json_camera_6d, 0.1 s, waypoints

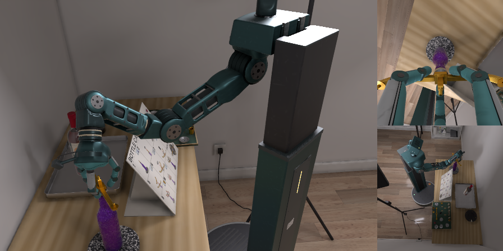R -256 176 908, 2 85 52, -2 -52 85, 43, tips 0 -29 153, 26 15 152, -25 15 152. Base. Camera 901, -2 -85 -52
{"arm": {"position": [-0.256, 0.176, 0.908], "rotation": [-0.999, 0.032, -0.008, -0.024, -0.523, 0.852], "gripper": 0.043, "thumb": [0.000, -0.029, 0.153], "index": [0.026, 0.015, 0.152], "middle": [-0.025, 0.015, 0.152]}, "base": [0.000, 0.000, 0.000]}

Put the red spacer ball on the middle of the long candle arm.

{"arm": {"position": [-0.259, 0.151, 0.897], "rotation": [-0.999, 0.032, -0.008, -0.024, -0.523, 0.852], "gripper": 0.043, "thumb": [0.000, -0.029, 0.153], "index": [0.026, 0.015, 0.152], "middle": [-0.025, 0.014, 0.152]}, "base": [0.000, 0.000, -0.001]}
